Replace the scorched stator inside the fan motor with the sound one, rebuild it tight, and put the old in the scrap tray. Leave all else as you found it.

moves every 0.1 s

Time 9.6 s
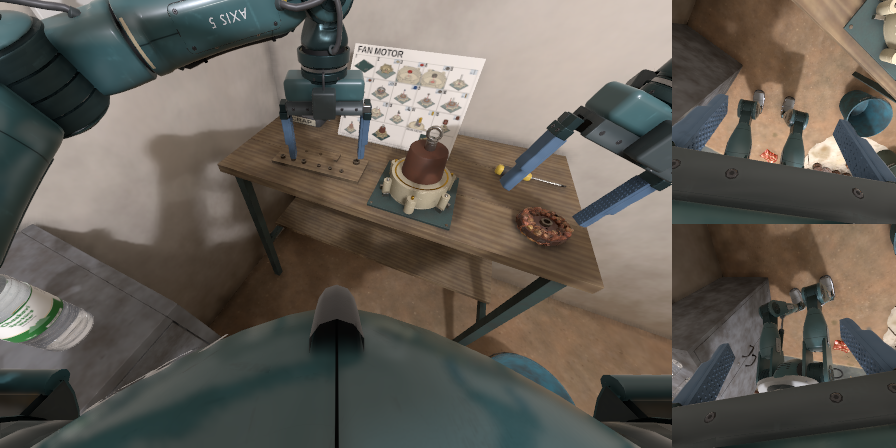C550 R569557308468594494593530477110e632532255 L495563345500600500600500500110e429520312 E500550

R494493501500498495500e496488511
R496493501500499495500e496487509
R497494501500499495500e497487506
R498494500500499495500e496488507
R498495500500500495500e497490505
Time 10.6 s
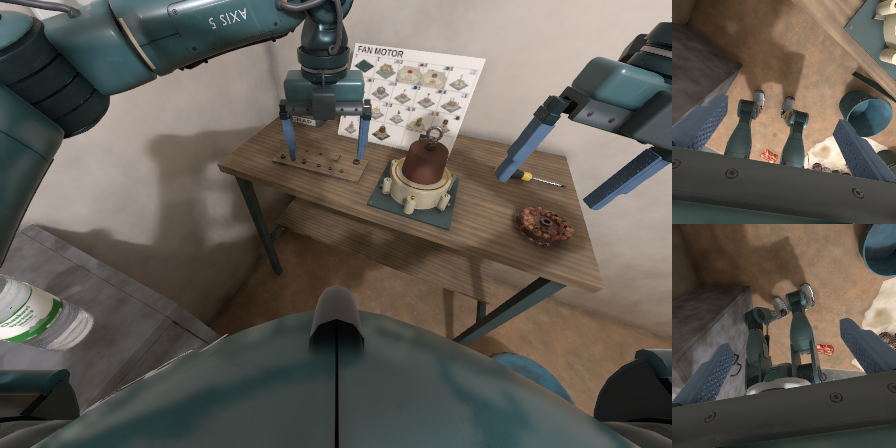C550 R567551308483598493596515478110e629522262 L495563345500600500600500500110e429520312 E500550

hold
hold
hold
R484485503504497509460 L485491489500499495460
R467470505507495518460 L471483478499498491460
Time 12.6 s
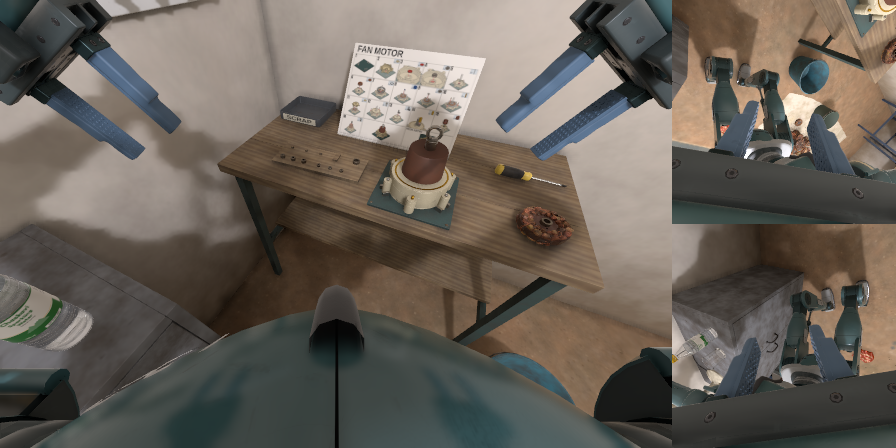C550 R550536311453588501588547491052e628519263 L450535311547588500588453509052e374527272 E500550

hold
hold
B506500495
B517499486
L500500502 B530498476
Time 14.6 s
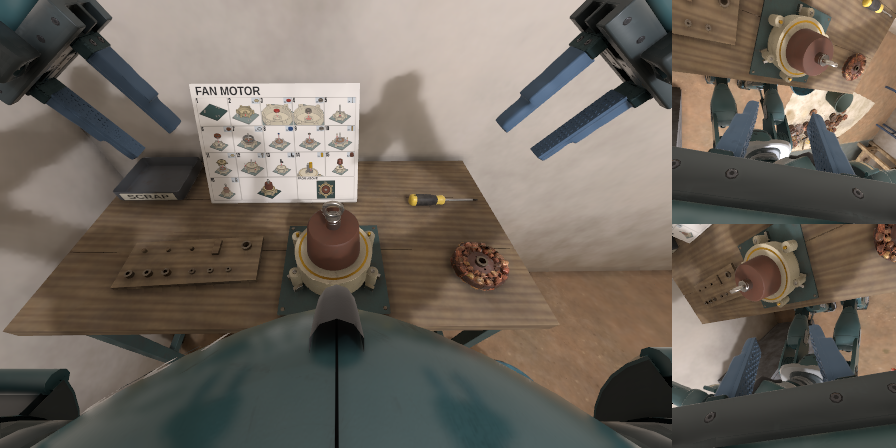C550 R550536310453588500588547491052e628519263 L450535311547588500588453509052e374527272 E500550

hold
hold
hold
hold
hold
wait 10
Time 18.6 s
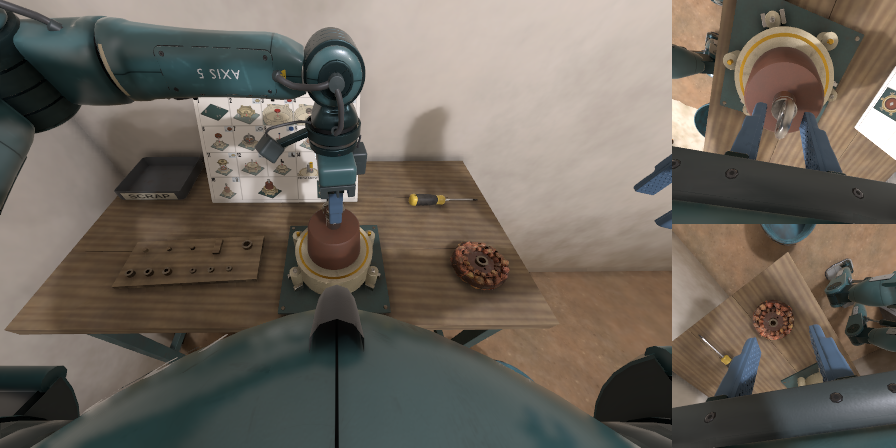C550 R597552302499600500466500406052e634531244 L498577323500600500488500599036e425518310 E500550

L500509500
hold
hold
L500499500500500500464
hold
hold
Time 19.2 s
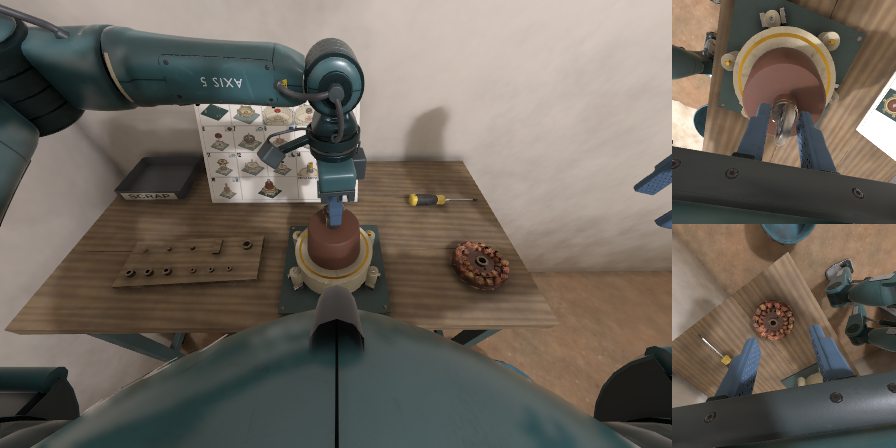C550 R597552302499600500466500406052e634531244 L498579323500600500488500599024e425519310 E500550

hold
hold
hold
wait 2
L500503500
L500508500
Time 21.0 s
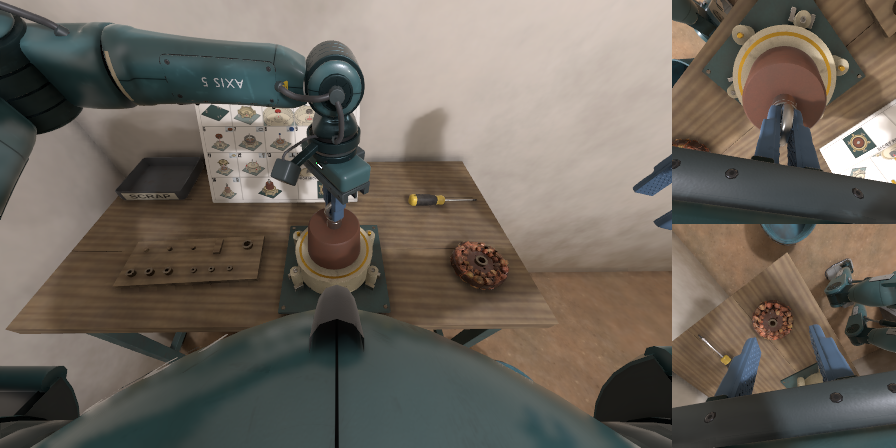C550 R597552302500600500466500406052e634532245 L498579323500600501438500579009e425518311 E500550

L499515500499456500500
L499509500499447500500
L499503500499442500500
L500498500499442500500
L500497499499446500500
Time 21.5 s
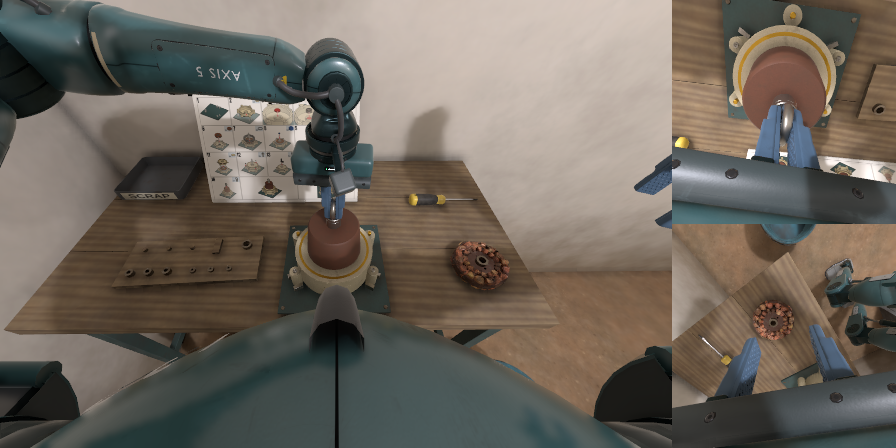C550 R597551302499600500466500406052e634531244 L498579323500600501400500509009e425513309 E500550

L500497499499450500500
L500497499500452499500e502487496
L501497499499452499500
L501497499499452499500
L501497500500453499500
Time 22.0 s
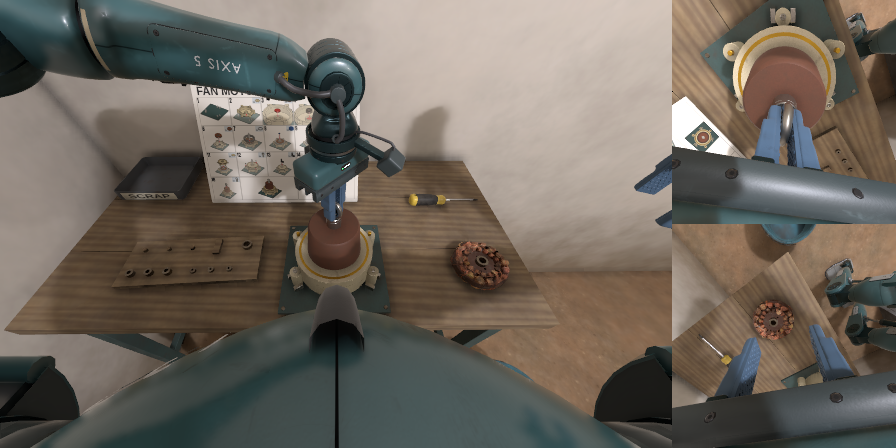C550 R597551302500600500466500406052e634531244 L498579323499600500438500422009e427508307 E500550

L501497500500453499500
L501497500500455499540
L501497500500471499540
L501497500500489499540
L499501500500498500534
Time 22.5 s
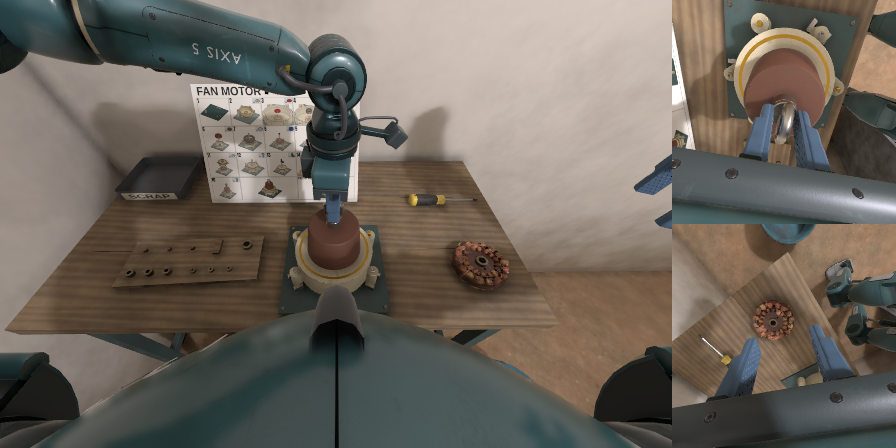C550 R597552302499600500466500406052e634531244 L498578323500600500492500400027e428504306 E500550

L499501500500500500500
hold
hold
L500501500
hold
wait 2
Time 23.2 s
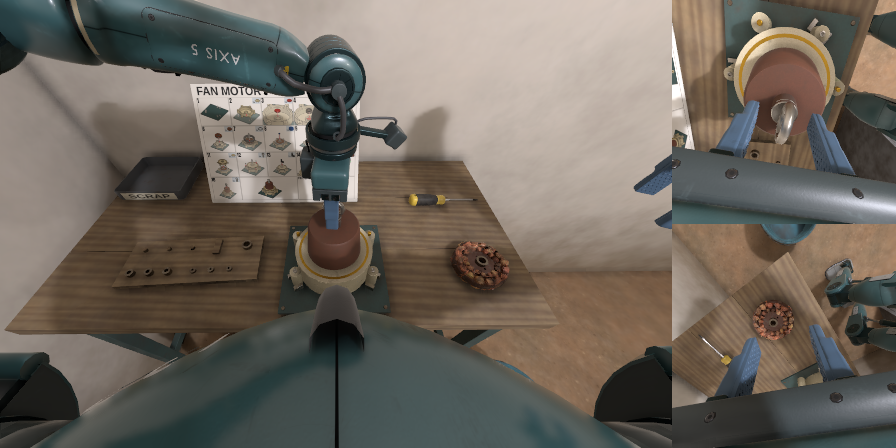C550 R597552302499600500466500406052e634531244 L498578323500600500492500400052e428504306 E500550

L500500500500524500500
L500500500500548500500
L500501500500559500500
L500500500500559500500
L500500500500559500500e497510503
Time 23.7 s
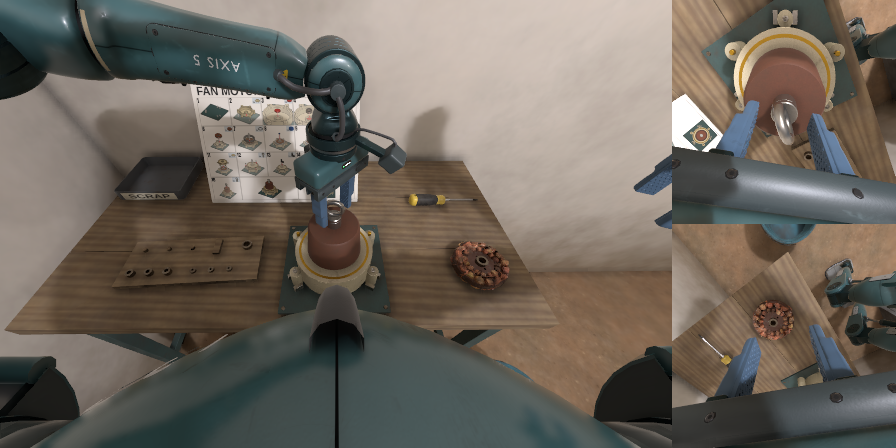C550 R597552302499600500466500406052e634531244 L498578323500600500426500433052e426509308 E500550

L500500500500559500500
L500500500500559500500
L500500500500560500500
L500500500500560500500
L500500500500559500500
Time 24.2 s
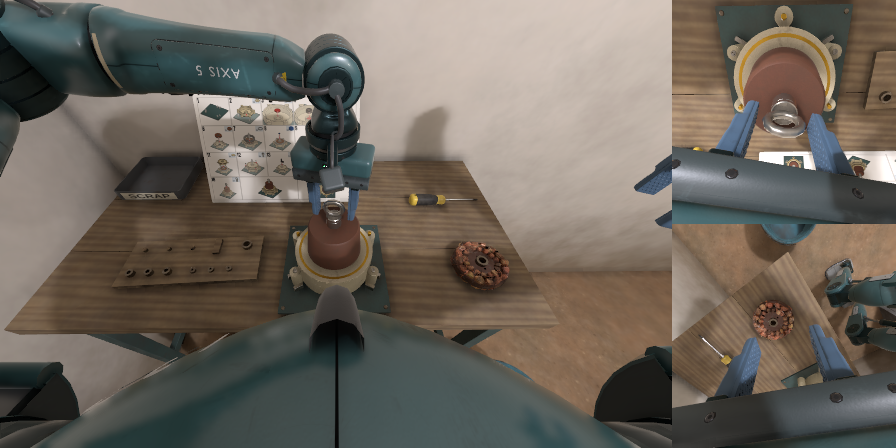C550 R597551302499600500466500406052e634531244 L498578323500600500406500533052e425515309 E500550

L500500500500559500500e499507502
L500501500500559500500
L500500500500559500500
L500500500500560500500
L500500500500560500500
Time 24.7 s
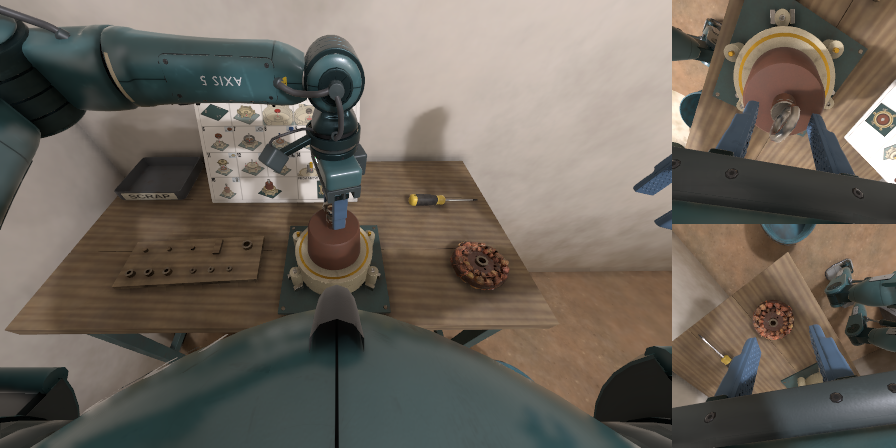C550 R597552302499600500466500406052e634531244 L498578323500600500483500599052e425520311 E500550

L500500500500559500500
L500501500500559500500e499506501
L500500500500560500500
L500500500500560500500
L500500500500559500500
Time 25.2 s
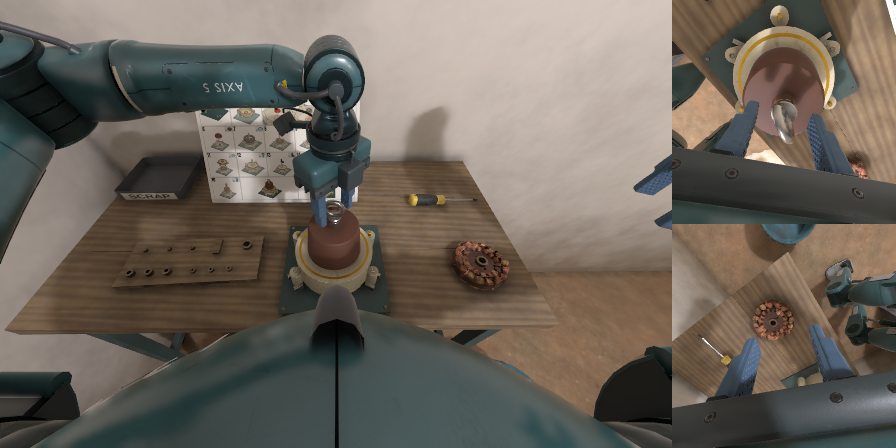C550 R597552302499600500466500406052e634531244 L498578323500600500579500562052e424523311 E500550

L500500500500559500500
L500500500500555500460e498503500
L500500500500536500460
L500500500500514500460
L500500500500502500490
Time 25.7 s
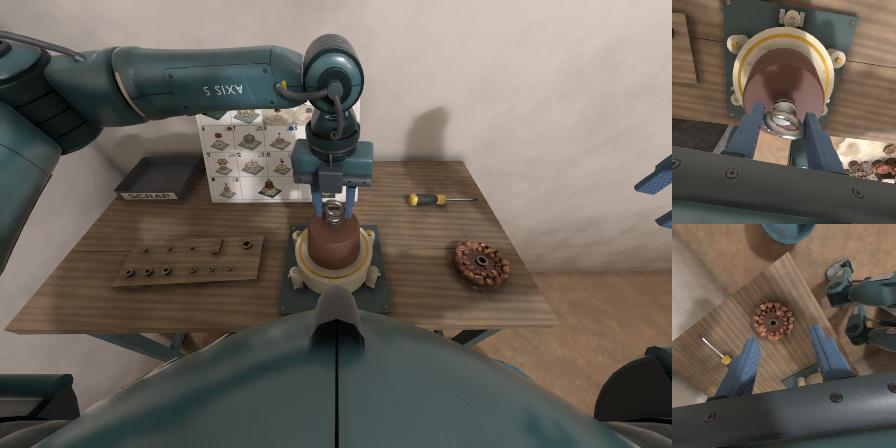C550 R597551302499600500466500406052e634531244 L498578323500600500600500492040e424525312 E500550

L500500500500496500490
L500500500500476500490
L500500500500454500500
L500500500500443500500
L500500500500441500500
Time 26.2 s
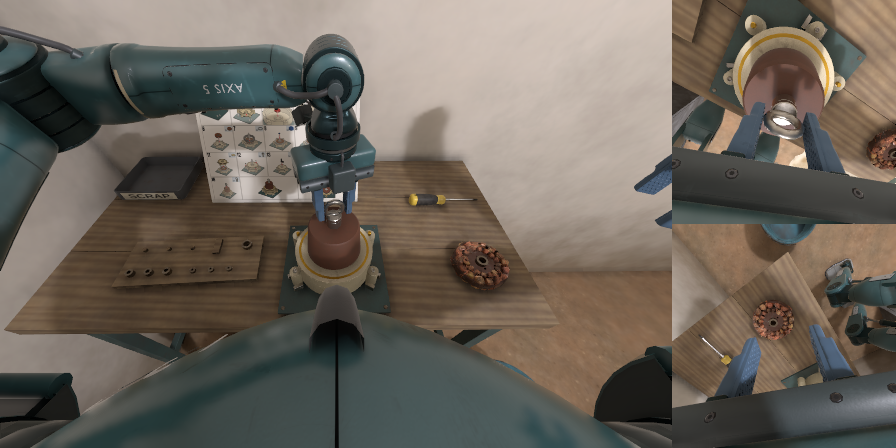C550 R597551302499600500466500406052e634531244 L498578323500600500594500535040e424524311 E500550

L500500500500441500500e501492499
L500500500500441500500
L500500500500440500500
L500500500500440500500
L500500500500441500500e501491498
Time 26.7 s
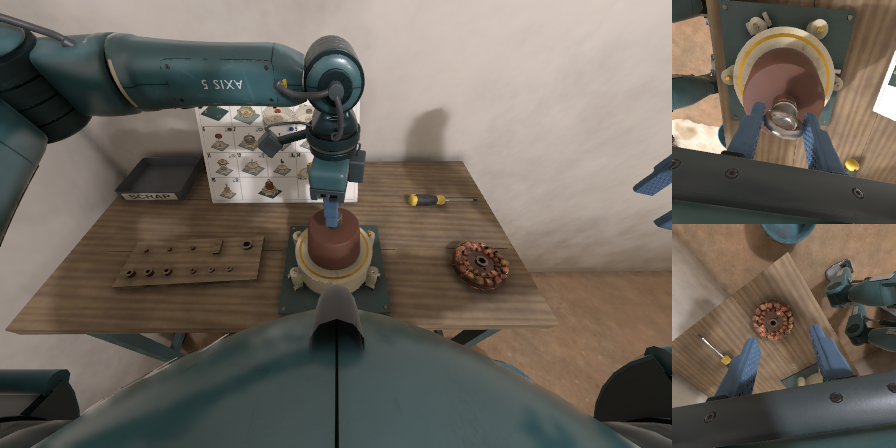C550 R597552302500600500466500406052e634532244 L498578323500600500515500599040e425521311 E500550

L500500500500441500500
L500500500500440500500
L500500500500440500500
L500500500500441500500e501489497
L500500501500441500500
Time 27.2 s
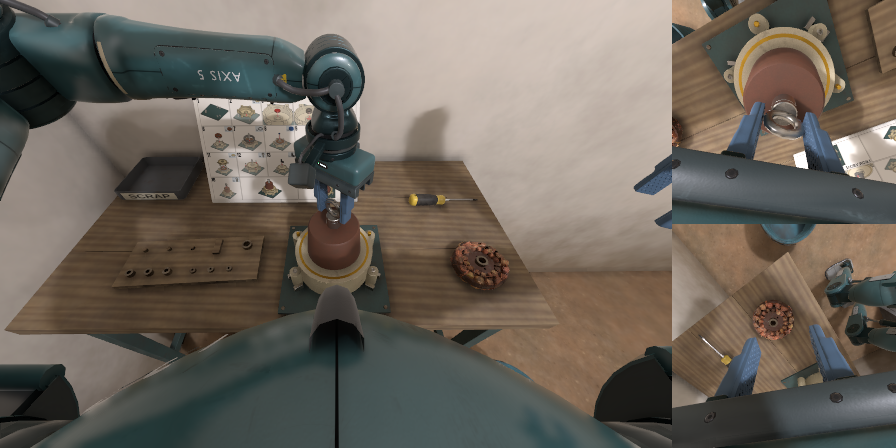C550 R597552302499600500466500406052e634531244 L498578323500600500414500552040e425516310 E500550

L500500501500440500500
L500500500500440500500
L500500500500441500500
L500500500500441500500
L500500500500440500500
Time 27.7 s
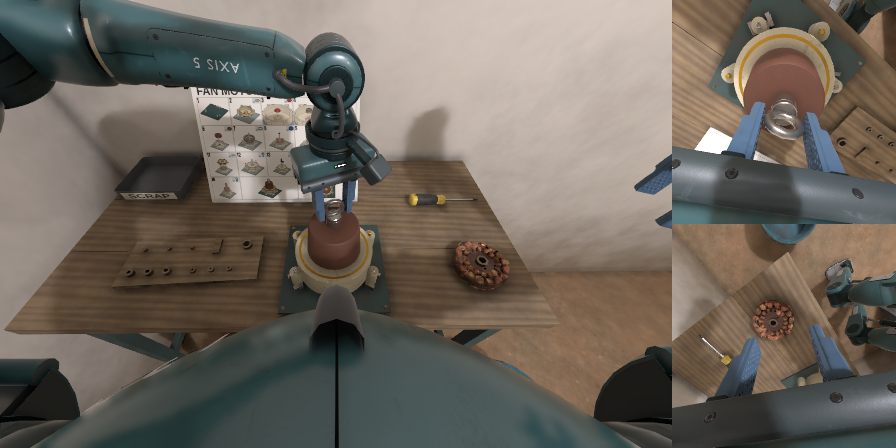C550 R597551302499600500466500406052e634531244 L498577323500600500413500450040e426511308 E500550

L500500500500440500500e504485495
L500500500500441500500
L500500500500445500512
L500501501500464500500
hold
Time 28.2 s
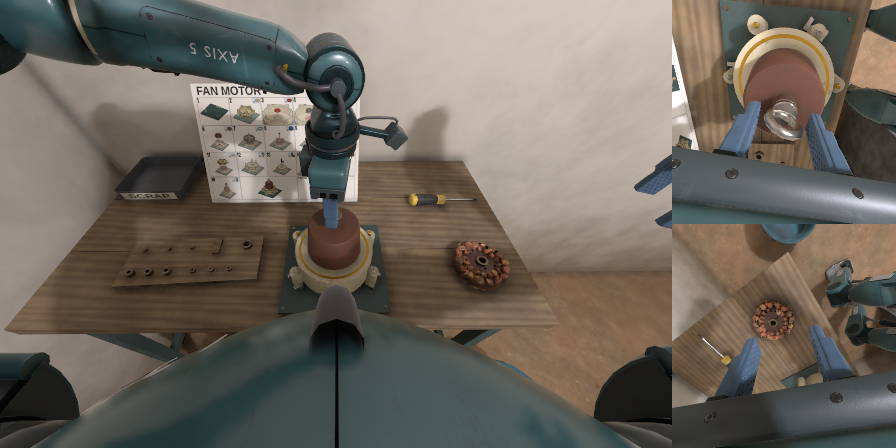C550 R597551302500600500466500406052e634531244 L498578323500600500490500401052e427504306 E500550

L500500500
L500499500500500500500
hold
L500500500
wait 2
L500500500500524500500
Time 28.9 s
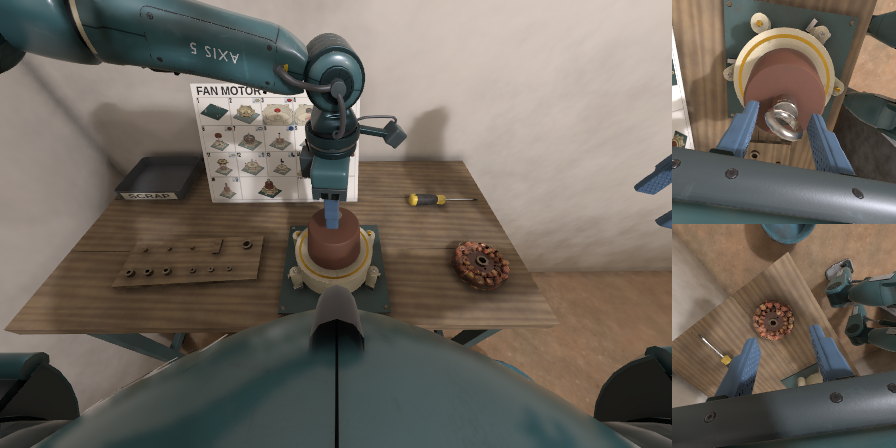C550 R597551302499600500466500406052e634531244 L498578323500600500492500400052e427504306 E500550

L500500500500548500500
L500500500500559500500
L500500500501559500500
L500500500501559500500
L500500500500559500500
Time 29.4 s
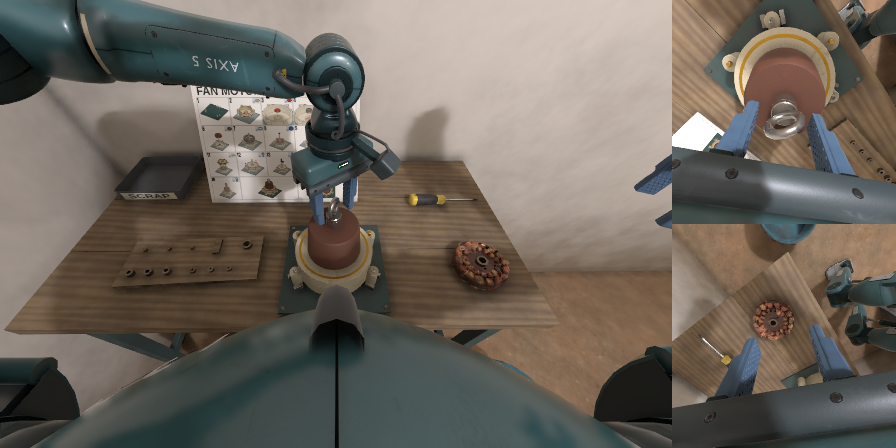C550 R597551302499600500466500406052e634531244 L498578323500600500419500441052e426511308 E500550

L500500500500559500500
L500500500500560500500e498507502
L500500500500560500500
L500500500500559500500
L500500500500559500500
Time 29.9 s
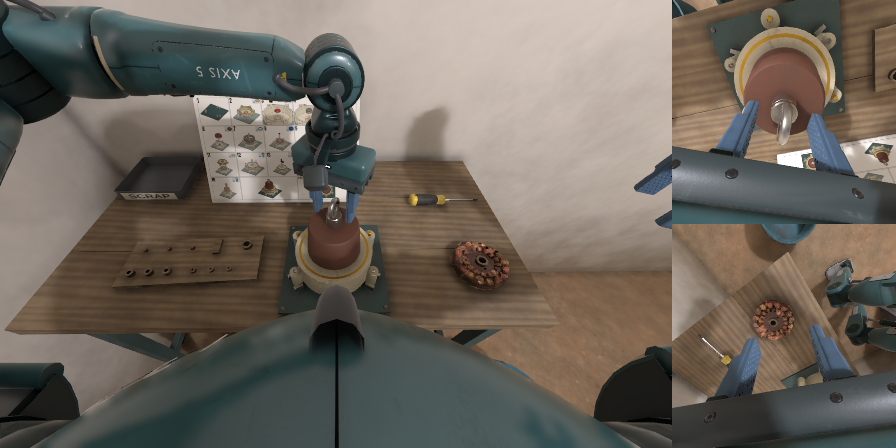C550 R597552302499600500466500406052e634531244 L498578323500600500415500552052e425516310 E500550

L500500500500559500500
L500500500500559500500
L500500500500560500500
L500500500500560500500e499505501
L500500500500559500500
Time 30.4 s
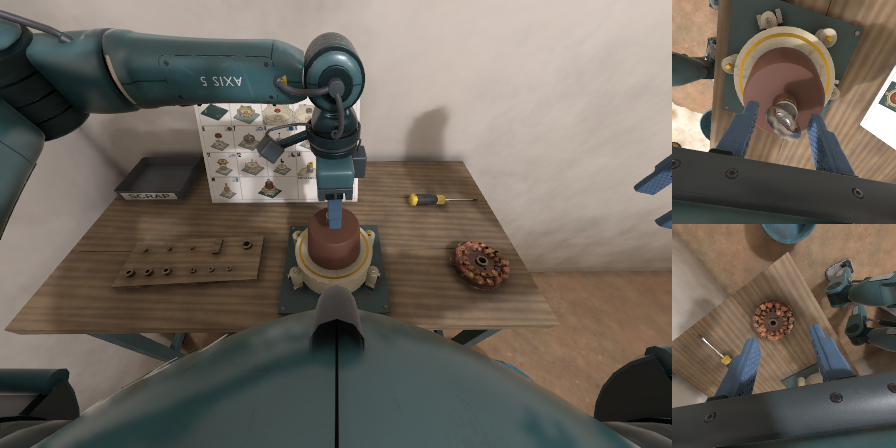C550 R597552302499600500466500406052e634531244 L498578323500600500505500600052e425520311 E500550

L500500500500559500500
L500500500500560500500
L500500500500560499500
L500500500500559500500
L500500500500559500500e501504501
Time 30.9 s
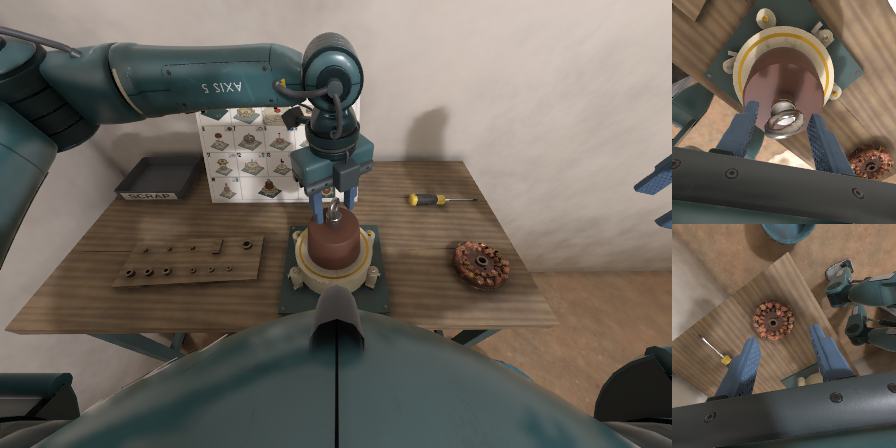C550 R597552302499600500466500406052e634531244 L498577323500600500590500543052e424524311 E500550

L500501500500556500460
L500500500500536500460
L500500500500514500460
L500500500500502500462
hold
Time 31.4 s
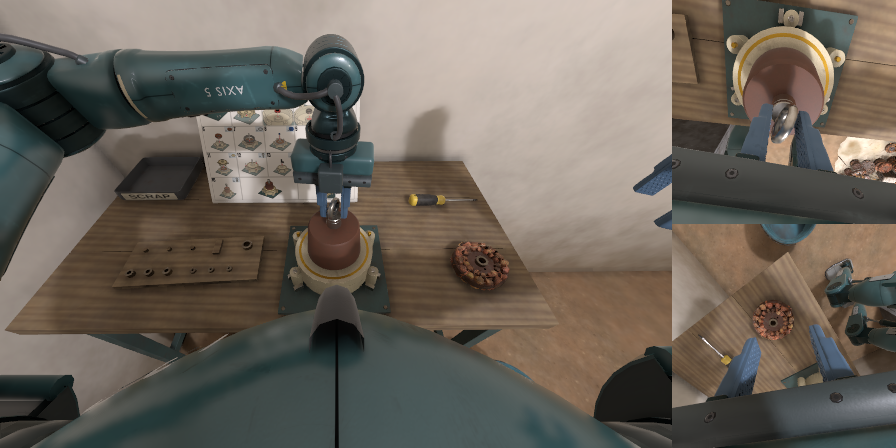C550 R597552302499600500466500406052e634531244 L498578323500600500600500491020e424526312 E500550

hold
hold
hold
L500500500500496500500
L500500500500476500500
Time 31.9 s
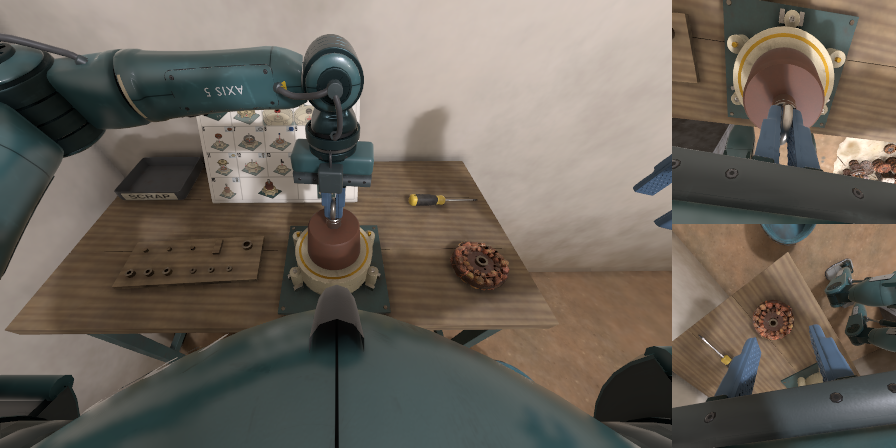C550 R597552302499600500466500406052e634531244 L498578323500600500600500494009e424526312 E500550

L500500500500455500500
L500500500500443500500
L500500500500441500500e499490498
L500500500500440500500
L500500500500440500500
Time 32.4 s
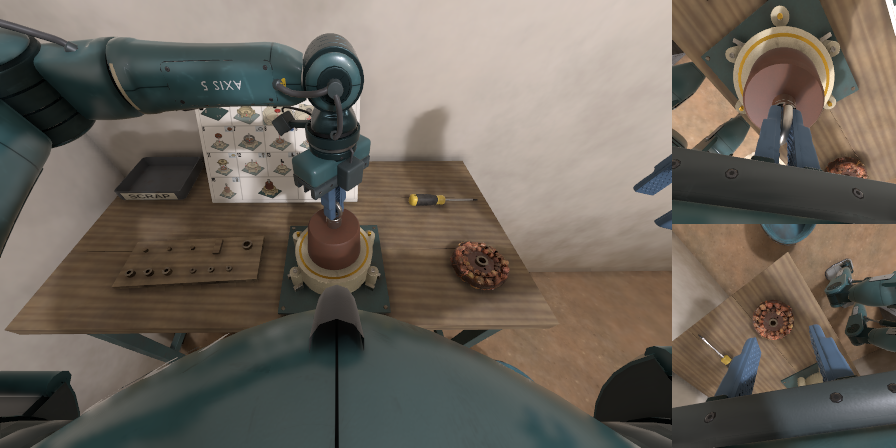C550 R597552302499600500466500406052e634531244 L498578323500600500563500577009e424522311 E500550

L500500500500441500500
L500500500500441500500
L500500500500440500500
L500500500500440500500
L500500500500441500500e501490498
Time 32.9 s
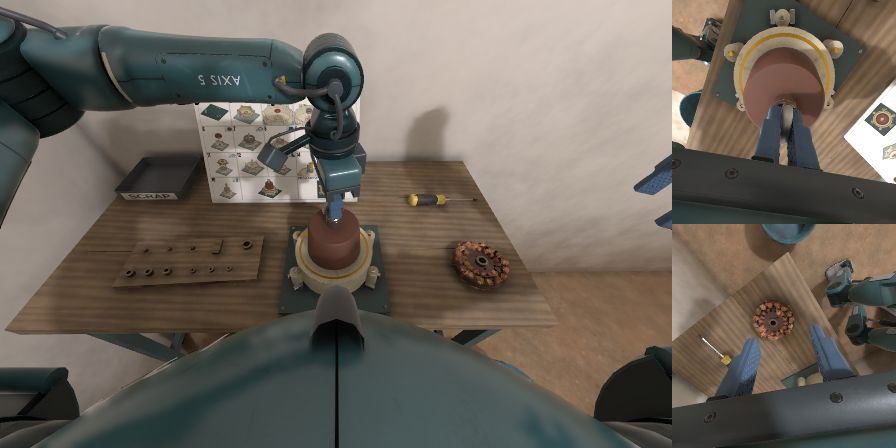C550 R597552302499600500466500406052e634531244 L498578323500600500462500593009e424519310 E500550

L500500500500441500500
L500500501500440500500
L500500501500440500500
L500500501500440500500e502489497
L500500500500441500500
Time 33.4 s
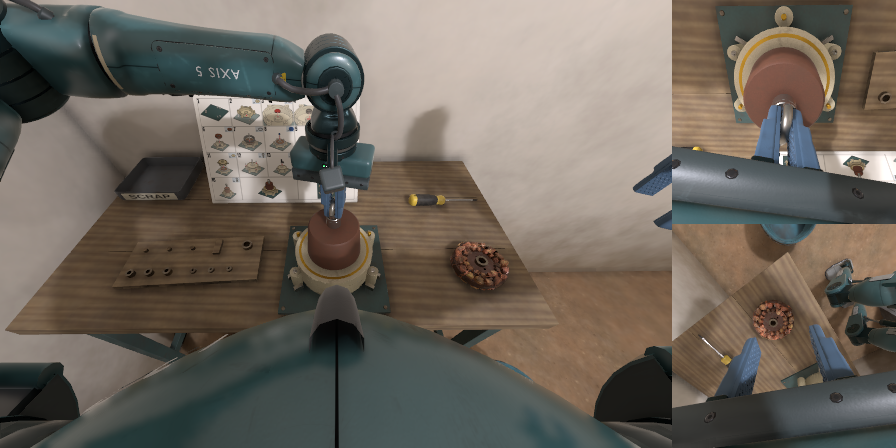C550 R597552302500600500466500406052e634532244 L498578323500600500401500511009e425514309 E500550

L500500500500441500500
L500500500500440500500
L500500500500440500500
L500500500500441500500e504486495
L500500500500441500500
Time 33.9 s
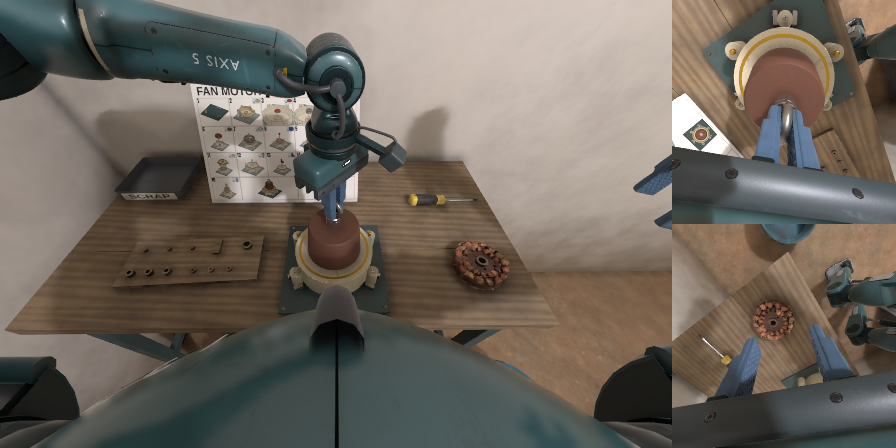C550 R597552302499600500466500406052e634531244 L498577323500600500442500419009e426508307 E500550

L500500500500444500540
L500500500500464500540
L500500501500486500540
hold
L500500500
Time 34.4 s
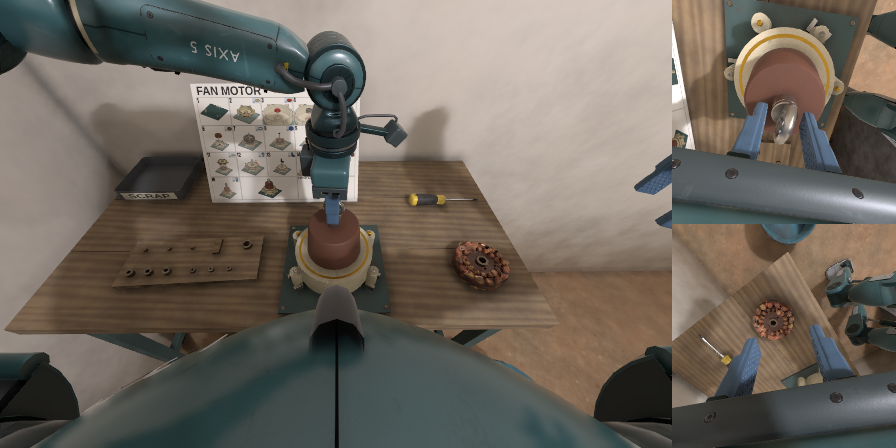C550 R597551302499600500466500406052e634531244 L498577323500600500492500400039e428504306 E500550

hold
hold
hold
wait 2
L500500500500524500500
L500500500500547500500
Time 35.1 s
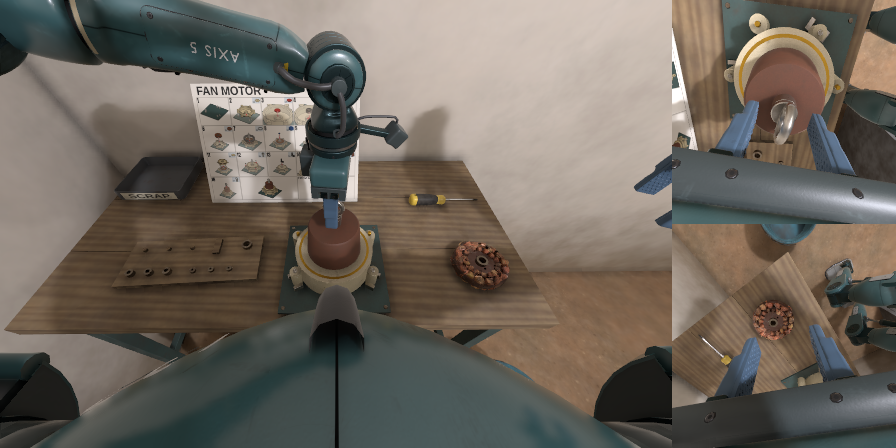C550 R597551302499600500466500406052e634531244 L498577323500600500480500402052e427505306 E500550

L500500500500558500500
L500500500500559500500
L500500500500560500500
L500500500500560500500
L500500500500559500500e497507502
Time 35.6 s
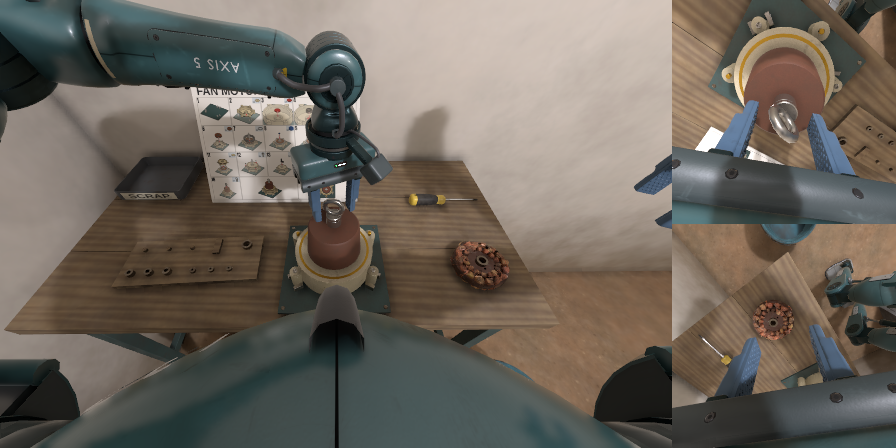C550 R597551302499600500466500406052e634531244 L498577323500600500405500470052e426512309 E500550

L500500500500559500500
L500500500500559500500
L500501500500560500500
L500500500500560499500
L500500500500559500500
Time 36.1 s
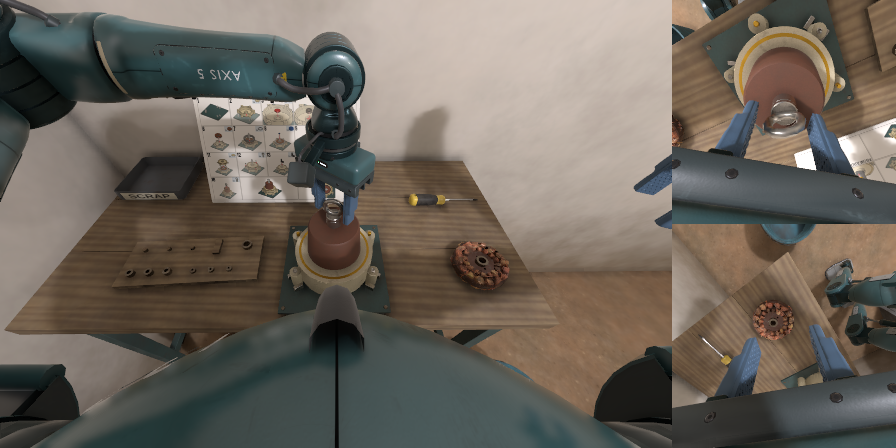C550 R597552302499600500466500406052e634531244 L498577323500600500428500569052e425517310 E500550

L500500500500559500500
L500500500500559500500e499505501
L500500500500559500500
L500500500500560500500
L500500500500560500500
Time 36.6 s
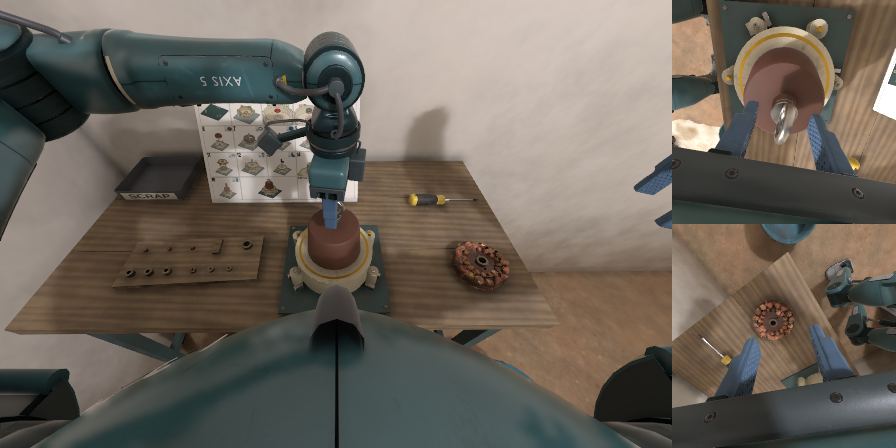C550 R597552302499600500466500406052e634531244 L498577323500600500526500597052e425521311 E500550

L500500501500559500500
L500500500500559500500
L500500500500560500500
L500500500500560500500e498503500
L500500500500555500460
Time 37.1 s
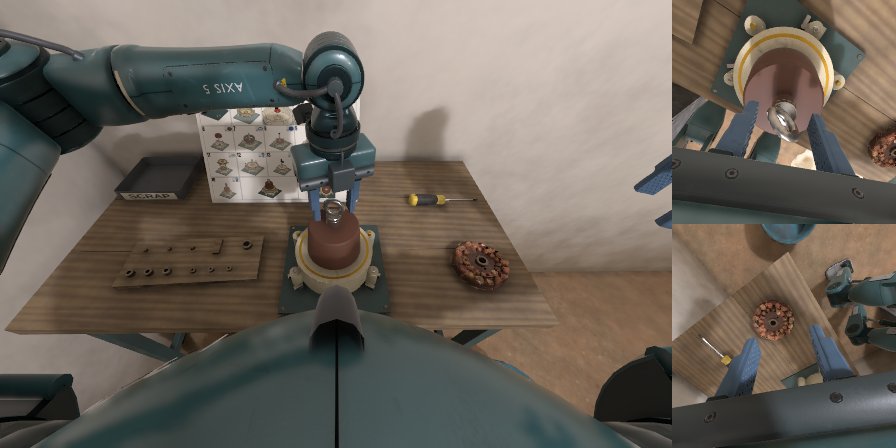C550 R597552302499600500466500406052e634531244 L498577323500600500597500523052e424525311 E500550

L500500500500535500460
L500500500500514500460
L500500500500503500460
L500500500500496500500
L500500500500476500500
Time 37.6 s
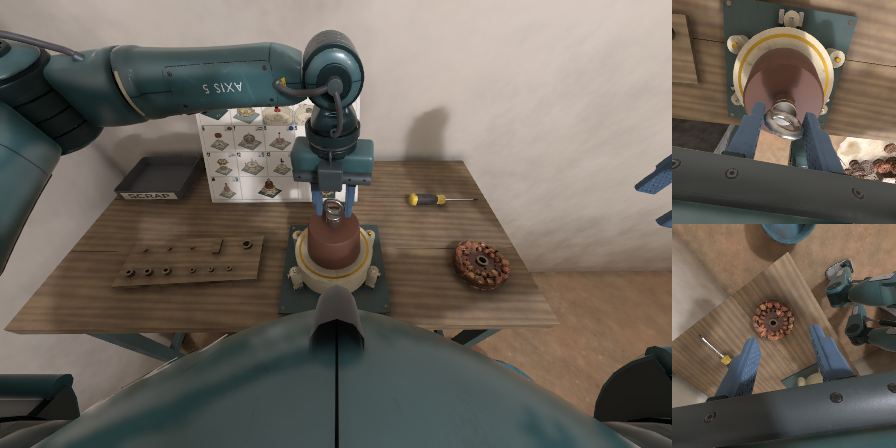C550 R597551302499600500466500406052e634531244 L498577323500600500600500493039e424525312 E500550

L500500500500454500500
L500500500500443500500
L500500500500441500500
L500500500500441500500
L500500500500440500500e499490498
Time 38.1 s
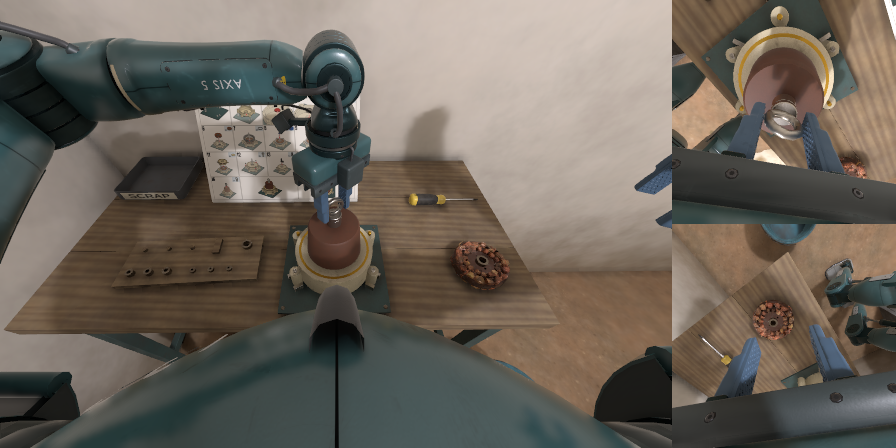C550 R597551302500600500466500406052e634531244 L498577323500600500572500570039e424523311 E500550

L500500500500440500500
L500500500500440500500
L500500500500441500500
L500500500500441500500
L500500500500440500500
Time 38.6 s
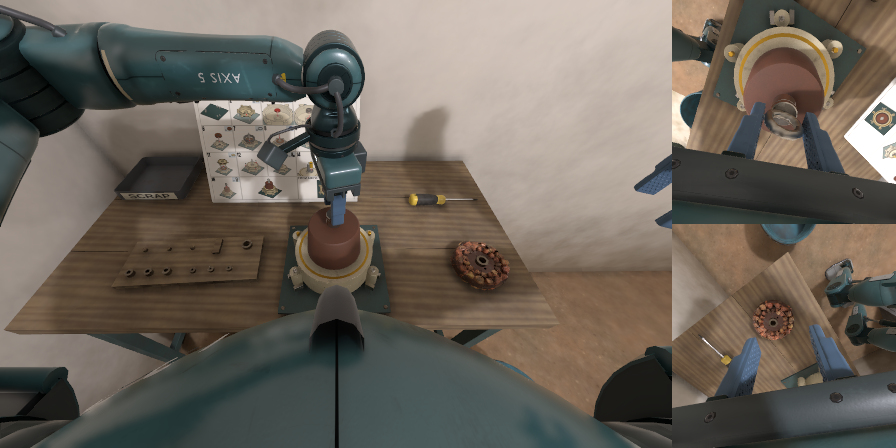C550 R597551302499600500466500406052e634531244 L498577323500600500463500593039e425519310 E500550

L500500500500440500500e502490498
L500500500500441500500
L500500500500441500500
L500500501500440500500
L500500501500440500500e502489497
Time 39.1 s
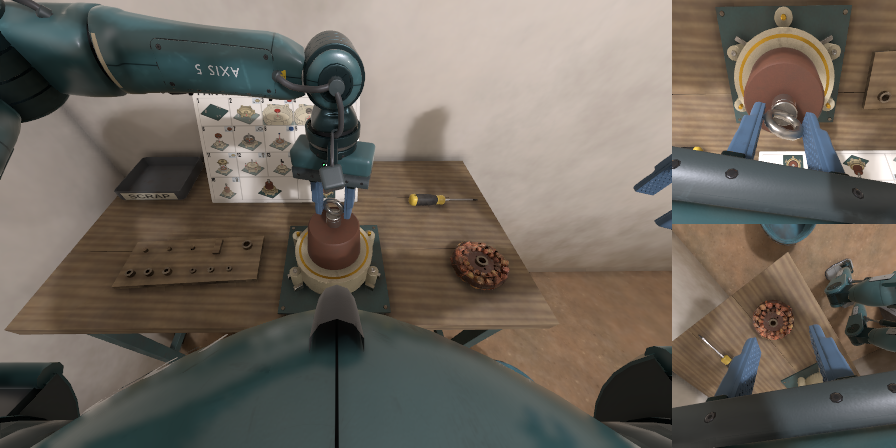C550 R597552302499600500466500406052e634531244 L498577323500600500403500522039e425514309 E500550

L500500501500440500500
L500500500500441500500
L500500500500441500500
L500500500500440500500
L500500500500440500500e504485495
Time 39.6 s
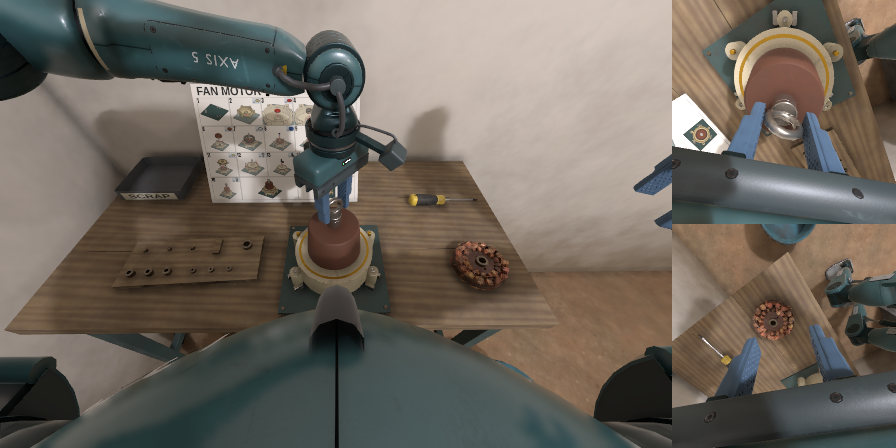C550 R597552302499600500466500406052e634531244 L498577323500600500434500425039e426509308 E500550

L500501500500444500513
L500501500500465500500
L500500500500486500500
hold
hold
